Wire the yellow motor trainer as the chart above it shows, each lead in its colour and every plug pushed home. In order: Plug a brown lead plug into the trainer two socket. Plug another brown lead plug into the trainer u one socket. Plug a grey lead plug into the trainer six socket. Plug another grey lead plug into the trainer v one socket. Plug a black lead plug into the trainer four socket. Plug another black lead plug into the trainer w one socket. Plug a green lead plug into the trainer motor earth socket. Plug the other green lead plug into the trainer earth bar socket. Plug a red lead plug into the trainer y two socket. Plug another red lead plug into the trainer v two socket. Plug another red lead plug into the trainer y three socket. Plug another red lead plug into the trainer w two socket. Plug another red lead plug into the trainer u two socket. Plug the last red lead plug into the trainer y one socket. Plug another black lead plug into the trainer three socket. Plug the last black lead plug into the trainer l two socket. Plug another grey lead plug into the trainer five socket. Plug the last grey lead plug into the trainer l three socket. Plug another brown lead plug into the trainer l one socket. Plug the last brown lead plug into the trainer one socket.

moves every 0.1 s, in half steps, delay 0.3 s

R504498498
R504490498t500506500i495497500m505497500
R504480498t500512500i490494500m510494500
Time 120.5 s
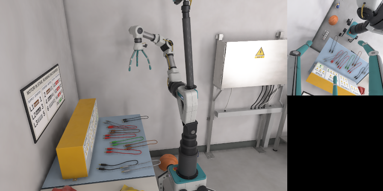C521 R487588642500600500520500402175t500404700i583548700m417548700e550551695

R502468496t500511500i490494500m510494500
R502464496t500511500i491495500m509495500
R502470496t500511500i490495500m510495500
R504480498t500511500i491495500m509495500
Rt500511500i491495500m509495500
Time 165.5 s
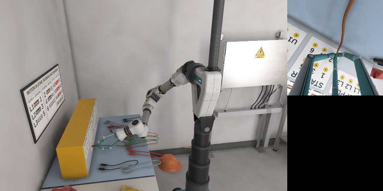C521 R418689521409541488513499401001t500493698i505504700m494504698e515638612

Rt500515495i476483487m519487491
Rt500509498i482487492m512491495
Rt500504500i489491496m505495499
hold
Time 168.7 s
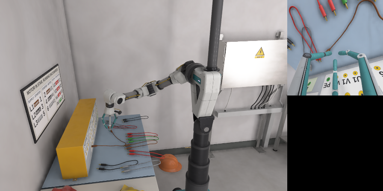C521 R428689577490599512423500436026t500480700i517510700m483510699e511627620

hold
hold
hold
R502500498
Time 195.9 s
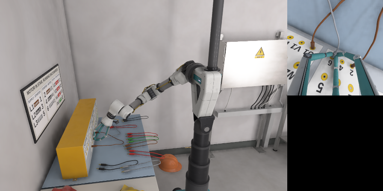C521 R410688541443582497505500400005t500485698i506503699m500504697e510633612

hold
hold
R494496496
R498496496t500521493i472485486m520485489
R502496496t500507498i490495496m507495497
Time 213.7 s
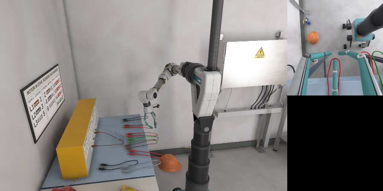C521 R516704605526596504458515411026t500480699i516509699m483510700e556597662

hold
hold
hold
hold
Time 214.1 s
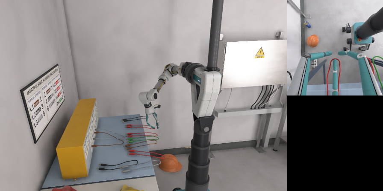C521 R520705605531595504459517411026t500480699i516509699m483510700e556599662

hold
hold
R500498500
hold
hold
R502498498
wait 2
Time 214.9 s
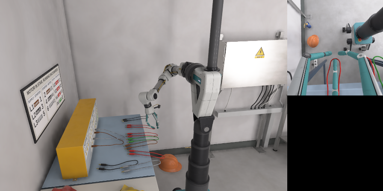C521 R519705605531595504459518411026t500480699i516509699m483510700e556599662

R496478498500494502500
R486458500498486506500
R462438507498476510500
R438434514496470512500
R409442524496464514500
R387456533496460516500
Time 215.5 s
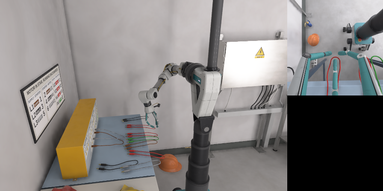C521 R518701605529596505462516409026t500480699i516509699m483510700e556598662

R375470539494456516500
R369480545492456516500
R367484547492456516500
R367486547492456518500e472518487
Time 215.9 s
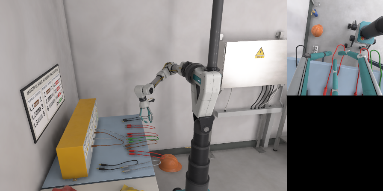C521 R502693610520598508481512403026t500480699i516509699m483510700e554595662

R367488547490456518500
R369490545490456516500
R381494541490460514500
R397500535492466512500
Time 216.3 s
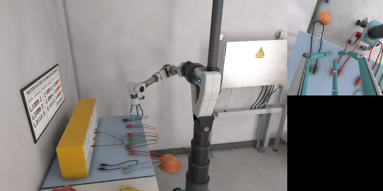C521 R479691618510599506505505400026t500480699i516509699m483510700e550600660

R425512526494476510500
R454520517496486506500
R476518507
hold
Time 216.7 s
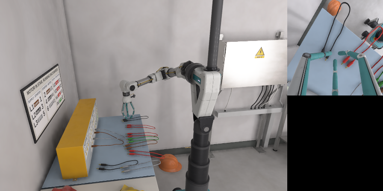C521 R459691625502600501526500403026t500480699i516509699m483510700e544604657

hold
hold
hold
hold
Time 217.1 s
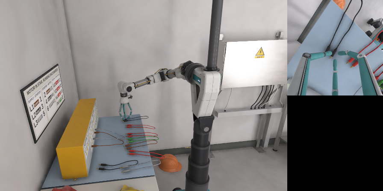C521 R454694626501600499530499405026t500480699i516509699m483510700e541608654

hold
R504496498
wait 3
R504506498500502502500
R504518498502504502500
R504530498
R504534498
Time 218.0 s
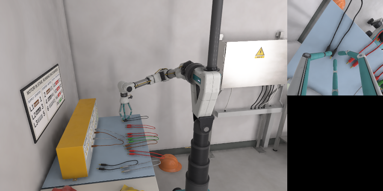C521 R454693626500600500530499405026t500480699i516509699m483510700e541607655

R502530498
R502520498
R502512498
hold
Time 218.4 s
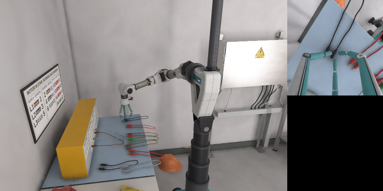C521 R455698626500600500528500404026t500480699i516509699m483510700e541609654

hold
R504500498t500502500i498499500m502498500
Rt500504500i497498500m504497500
Ri497498500
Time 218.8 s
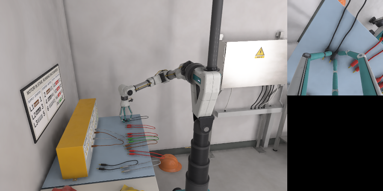C521 R455701626499600500528500404025t500480699i516509699m483510699e541610654

Rt500504500i497498500m504498500
Rt500499500i497498500m504498500
Rt500499500i500500501m501500500
Rt500505498i495497498m504497498
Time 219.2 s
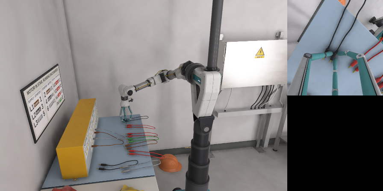C521 R455701626499600500528500404019t500484699i514508699m486508699e541610654

Rt500510497i490494496m509495496
hold
Ri493494497
R502498498500500502500
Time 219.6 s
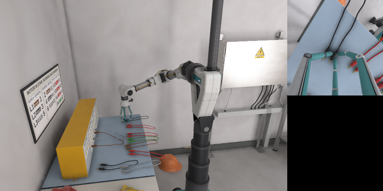C521 R455701626500600500528500404016t500484699i512507699m488507699e541610654

R506500500496502516500i496495498
R510502502491502532500
R514502502487500544500
R516502502485500548500
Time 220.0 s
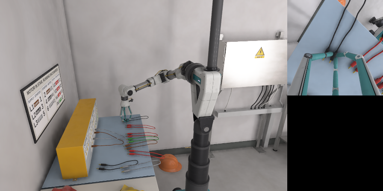C521 R455701626499600500528501404010t500485699i507507698m492507697e542610654

R516502502485500550500
R514504502485500548500
R514504500485498546500
R512502498487498542500
